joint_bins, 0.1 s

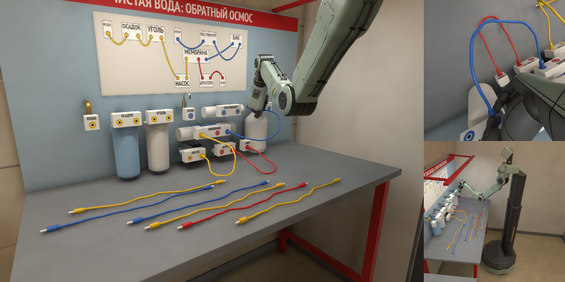R joints 41 35 84 -1 -90 -138, 594 -504 242, 32 -82 -48, 17 55 -82, 2, tips 25 40 129, 24 69 131, 8 54 76, -13 51 68. Torso joints 724. Base. Camera -41 609 396, 64 -73 -24, -76 -65 -1

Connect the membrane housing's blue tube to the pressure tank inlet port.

128 127 129 128 128 128 2 128 124 130 127 132 130 128 128 128 128 128 128 128 128 128 128
